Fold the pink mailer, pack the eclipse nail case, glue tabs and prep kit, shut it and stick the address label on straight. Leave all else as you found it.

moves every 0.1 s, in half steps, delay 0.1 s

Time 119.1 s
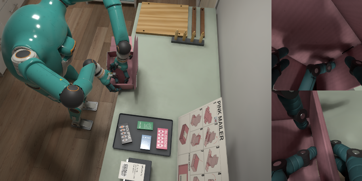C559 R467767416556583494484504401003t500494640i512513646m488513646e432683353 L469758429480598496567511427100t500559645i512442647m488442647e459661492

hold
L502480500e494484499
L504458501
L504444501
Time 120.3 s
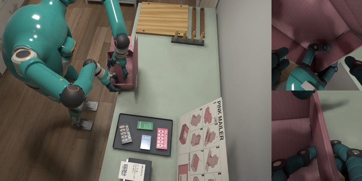C559 R467767416556583494484504401003t500494640i512513646m488514646e432683353 L468743425480598496567511427100t500559645i512442647m488442647e456654491

Rt500506497i500496499m500496499
Rt500499500i500501500m500501500
Rt500498500i500502500m500502500
Rt500498500i500502500
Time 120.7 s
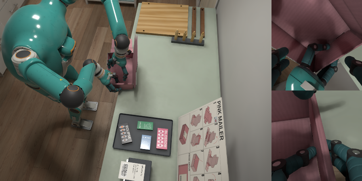C559 R467767416556583494484504401008t500490641i512515647m488517647e432683353 L468743425480598496567511427100t500559645i512442647m488442647e456654491

Rt500500499m500500499
Ri500501499
hold
Rt500502499m500498499
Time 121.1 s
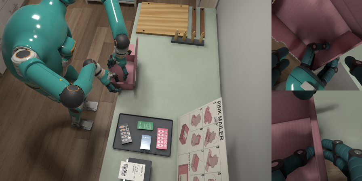C559 R467767416556583494484504401012t500489641i512517646m488519647e432683353 L468743425480598496567511427100t500559645i512442647m488442647e456654491

Rm500497499
hold
Rt500503499
Rm500496499
hold
Rt500503498
Rt500492504i500497501m500499500
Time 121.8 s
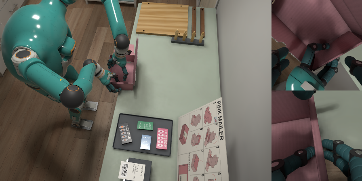C559 R467767416556583494484504401011t500490641i512517646m488518646e432683353 L468743425480598496567511427100t500559645i512442647m488442647e456654491

Rm500501500
Rt500492504i500496500
Rt500499500i500499499m500498499
Rt500506498i500498499m500495499
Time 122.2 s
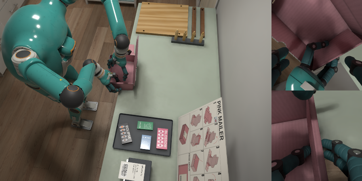C559 R467767415556583494484504401019t500481645i512515647m488519646e432683353 L468743425480598496567511427100t500559645i512442647m488442647e456654491

Rt500511496i500496498m500492498
Rm500493498
Ri500495498m500494498
Rt500506498m500494499
